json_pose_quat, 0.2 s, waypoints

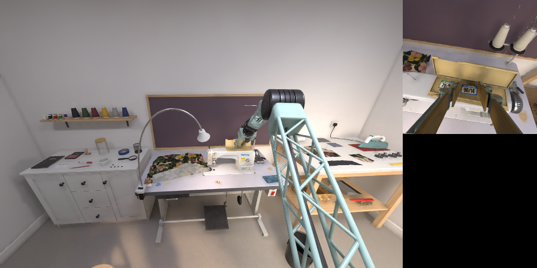R 1186 -223 272, 61 1 -79, 2 -100 0, 49. Camera 73 204 860, 92 -6 -39, -6 -100 0
{"arm": {"position": [1.186, -0.223, 0.272], "rotation": [0.001, -0.947, -0.008, -0.322], "gripper": 0.049}}

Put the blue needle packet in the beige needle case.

{"arm": {"position": [1.188, -0.223, 0.263], "rotation": [0.003, -0.946, -0.007, -0.323], "gripper": 0.044}}
